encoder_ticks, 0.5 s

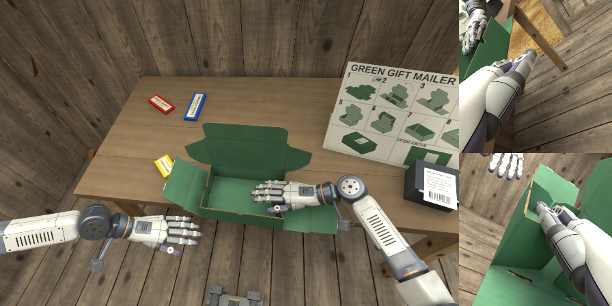R joints 42 58 -45 91 128 -69 -69, 495 -219 808, -8 46 -89, 15 88 44, 29, tips 56 104 74, 27 143 97, 5 153 102, -18 144 97, -40 124 85. L joints 103 62 -123 129 112 -26 -40, 376 112 808, 2 -19 -98, -10 98 -20, 28, tips 56 -104 74, 26 -140 101, 4 -154 102, -18 -145 97, -40 -123 85. Torso joints 564. Base. Camera 181 -159 1533, 59 13 -80, 8 -99 -10
2521,2712,1535,3078,3509,1263,1266,29,56,104,74,27,143,97,5,153,102,-18,144,97,-40,124,85,3222,2758,647,3516,3321,1751,1590,28,56,-104,74,26,-140,101,4,-154,102,-18,-145,97,-40,-123,85,564,0,0,2048

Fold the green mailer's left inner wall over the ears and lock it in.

2518,2704,1526,3066,3501,1261,1263,30,53,103,77,27,143,97,5,153,102,-18,144,98,-40,124,81,3137,2922,765,3354,3574,1486,1186,28,56,-104,74,26,-143,97,4,-154,102,-18,-145,97,-40,-123,85,565,0,0,2048
